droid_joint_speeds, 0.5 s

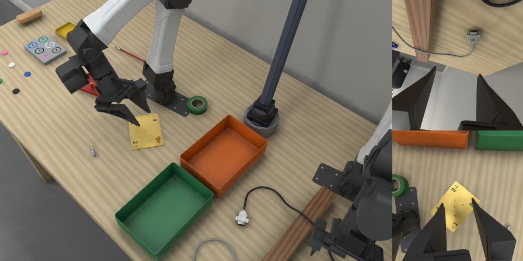R joints -23 -16 132 76 66 59, 219 -255 100, -1 45 -89, 100 9 3, 50. L joints -3 -26 128 42 88 0, 324 305 126, 58 -2 -81, -2 100 -3, 75. Camera 660 209 856, -50 -33 -80, -54 84 -1

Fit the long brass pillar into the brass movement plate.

[0.01, -0.03, -0.06, 0.06, 0.07, 0.03, 0.34, 0.00, 0.00, 0.00, 0.00, 0.00, 0.00, 0.00]
